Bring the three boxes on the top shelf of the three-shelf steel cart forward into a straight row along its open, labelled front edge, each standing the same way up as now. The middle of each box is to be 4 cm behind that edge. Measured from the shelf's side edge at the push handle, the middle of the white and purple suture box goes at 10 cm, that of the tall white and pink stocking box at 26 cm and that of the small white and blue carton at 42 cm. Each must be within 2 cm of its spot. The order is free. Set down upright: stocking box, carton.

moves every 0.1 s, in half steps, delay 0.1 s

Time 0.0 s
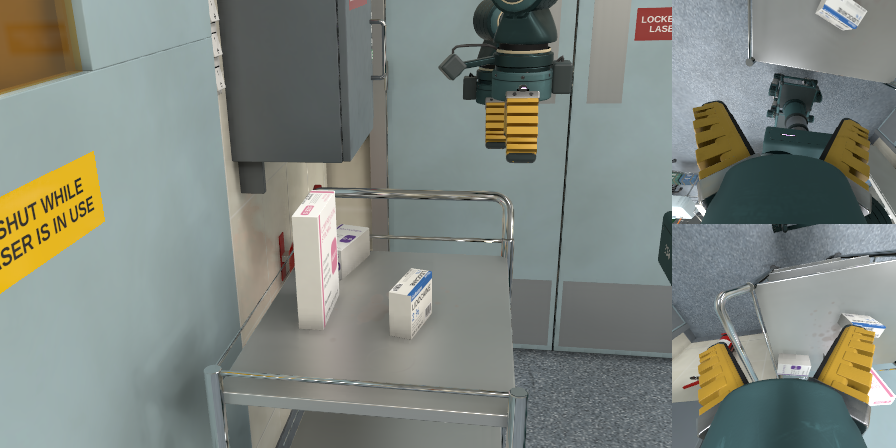C520 R564571545500600500481500402087e636479558 L554554464500600500519500598087e619475419

hold
R494502501500496500500
R486508503500492500500
R468516507500484500500
R450524511500474500500
R437530513500466500500
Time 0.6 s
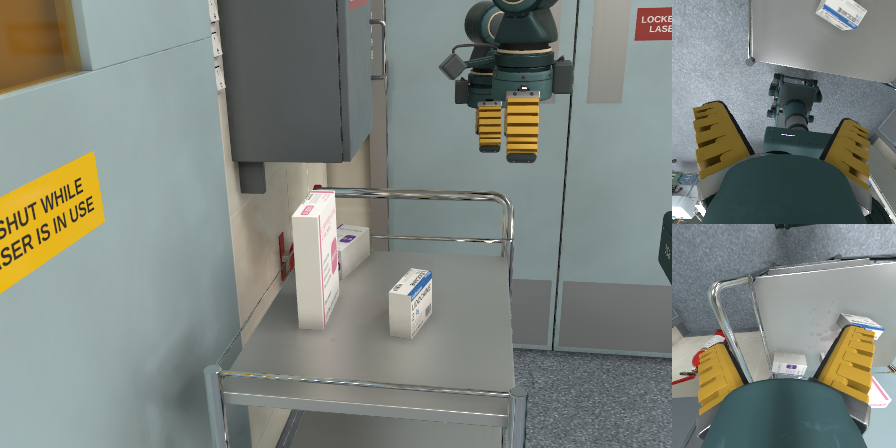C520 R560573546500600500490500401087e632480559 L554554464500600500519500598087e619475419

R431534514500464500500
R427534515500462500500
R427534515500462500500
R431532514501462502500
R429534515501462502500
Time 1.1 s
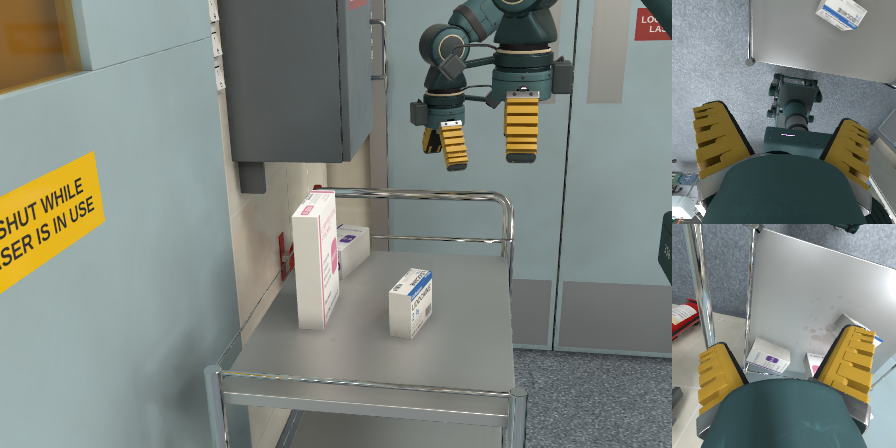C520 R541582550501600500523499403087e615490561 L554554464500600500519500598087e619475419

R429534515501462502500
R429534515500464500500
R429534515500462500500
R429532515499462503500
R430534516501462502500
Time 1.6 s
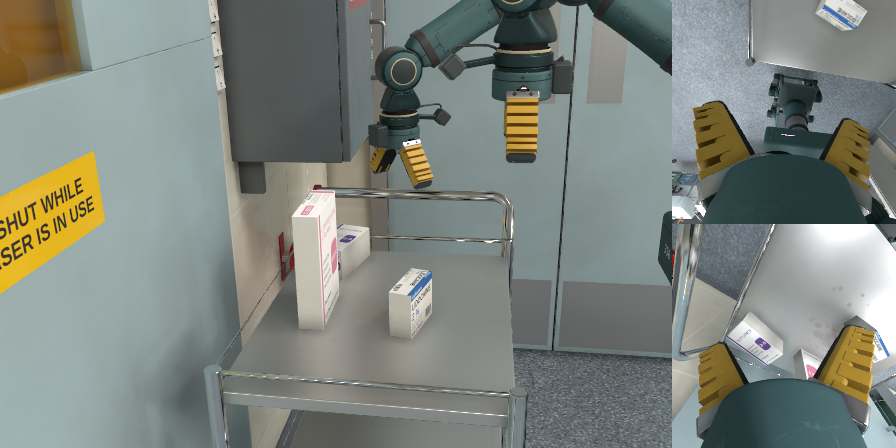C520 R525590554501600500552499415087e600505562 L554554464500600500519500598087e619475419

R429534515501462502500
R430538512500462500500
R433538513500464500500
R437544513501464502500
R444546512501464502500
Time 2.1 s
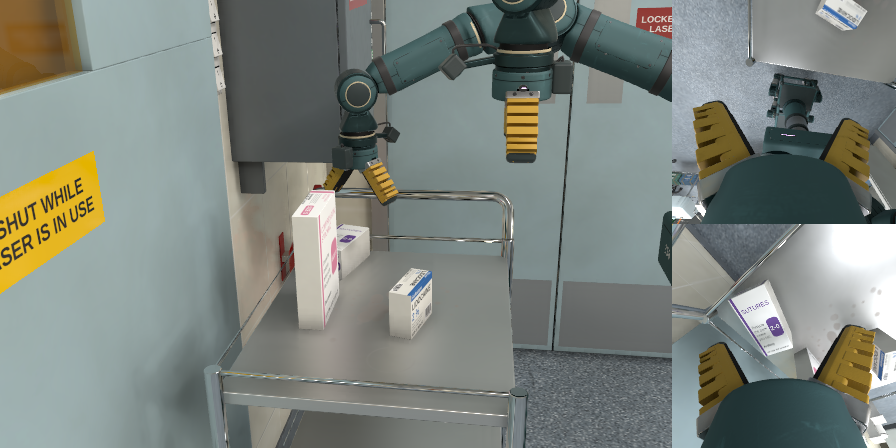C520 R506600558501600500578499437087e586525561 L554554464500600500519500598087e619475419

R460542509501472502500
R479534503501480502500
R495520503501490502500
hold
hold
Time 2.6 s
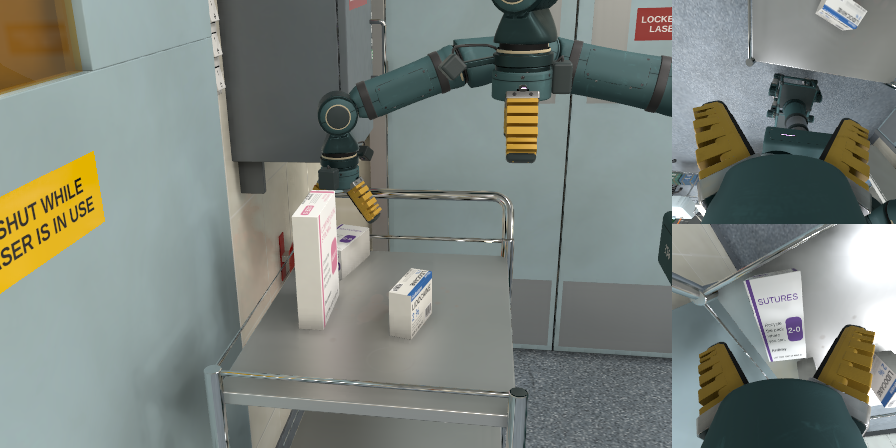C520 R498609560500600500590500456087e579540557 L554554464500600500519500598087e619475419

R499502498500500500500
R497510499
R498520501
R496536502
R496548502500498500500
R498550501
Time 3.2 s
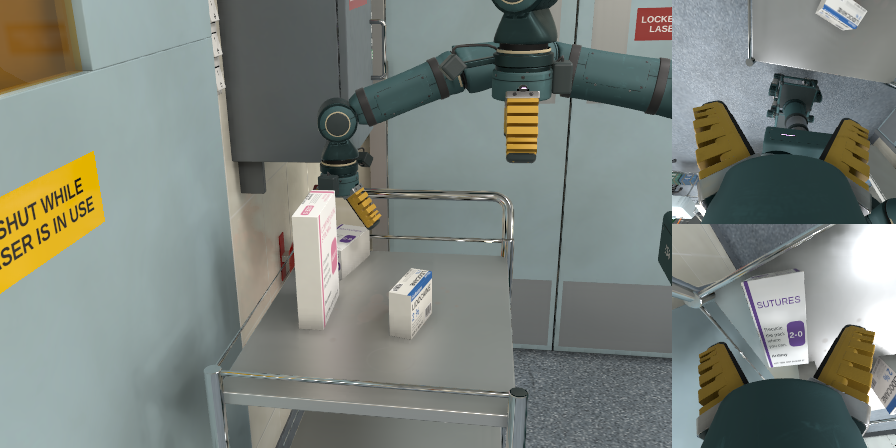C520 R497614560500600500590500456087e579543557 L554554464500600500519500598087e619475419

R498542501
R500528500
R500518500
hold
R500504500
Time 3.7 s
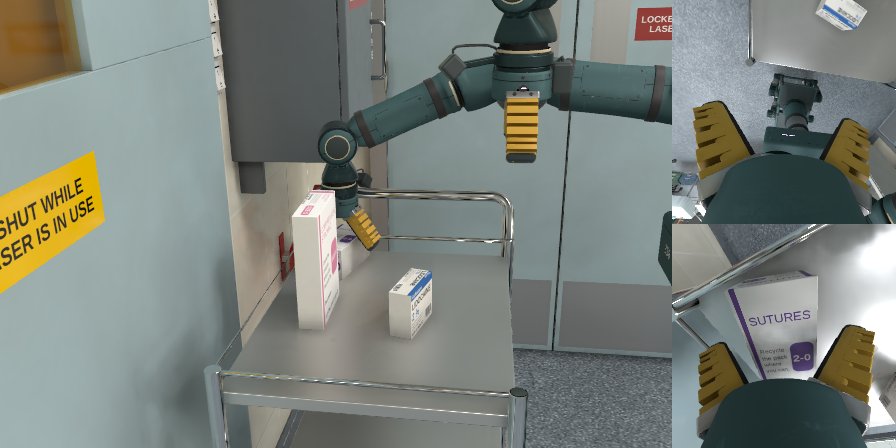C520 R497623560500600500590500457087e577549556 L554554464500600500519500598087e619475419

hold
R500500500500500500471
hold
hold
hold
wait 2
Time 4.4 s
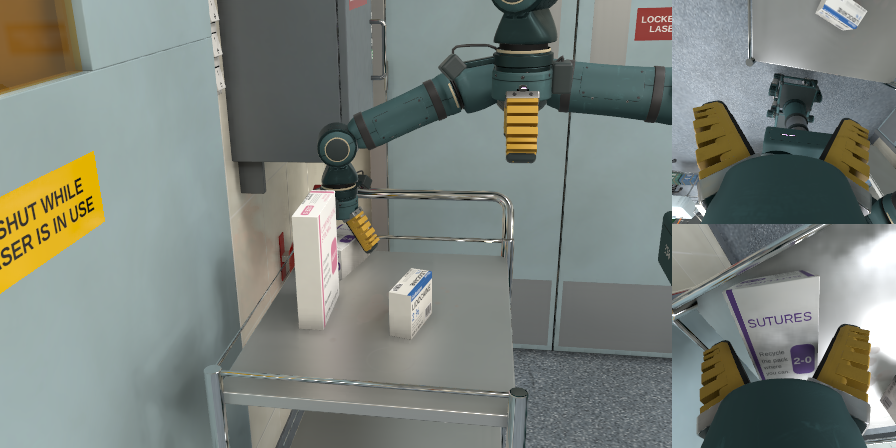C520 R497624560500600500590500457084e577549556 L554554464500600500519500598087e619475419

hold
hold
hold
R500498500500500500490
hold
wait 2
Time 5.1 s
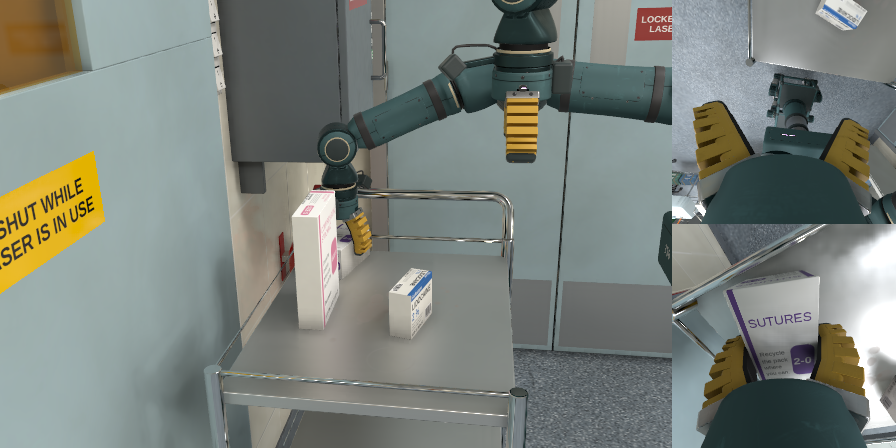C520 R497624560500600500590500457060e577549556 L554554464500600500519500598087e619475419

hold
hold
hold
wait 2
R499492498
R500480496
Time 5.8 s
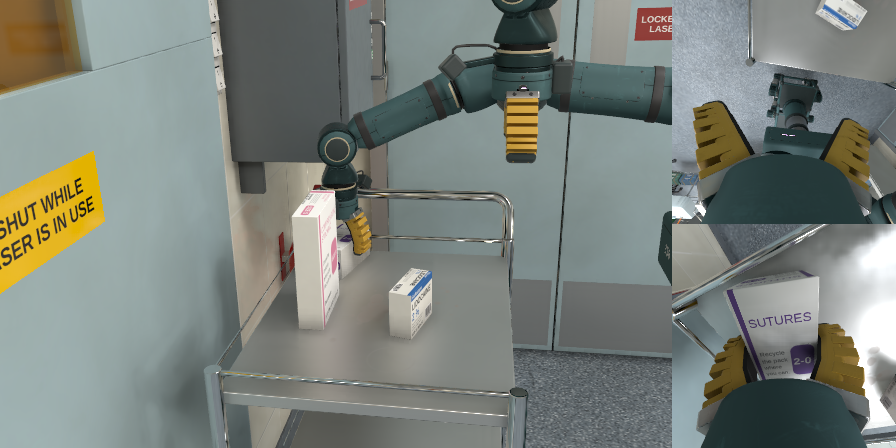C520 R497623560500600500590500457058e577549556 L554554464500600500519500598087e619475419

R500462491
R503450488500498500500
R519448484500496500500
R540458482500494500500
R566472481500492500500
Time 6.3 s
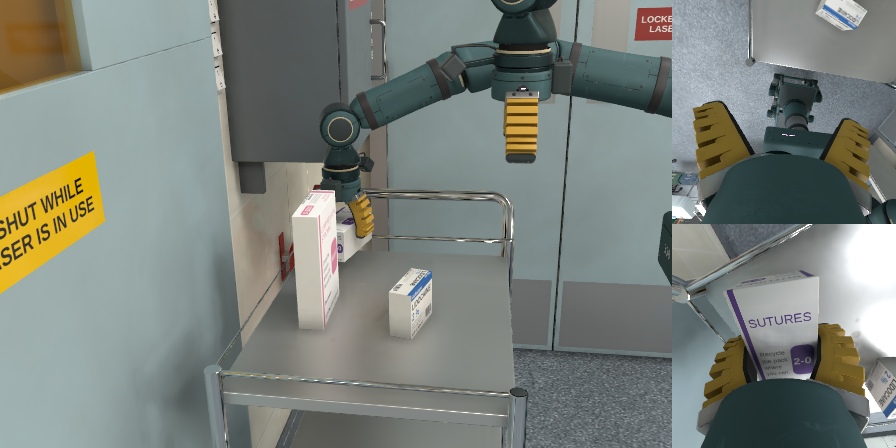C520 R499613557500600501591500459058e579541557 L554554464500600500519500598087e619475419

R589484477499490498500e551410542
R601494475499490498500
R604500476499490498500
R607502477499490498500
R608502474499490498500
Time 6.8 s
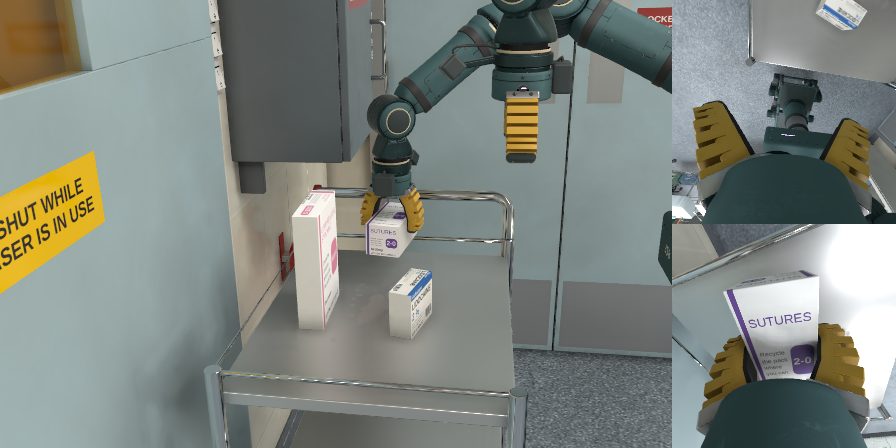C520 R523610551500600500594500467058e592518565 L554554464500600500519500598087e619475419

R606502475499490498500
R606504475499488498500
R602506477500488500500
R596510478500490500500
R580518481499492498500
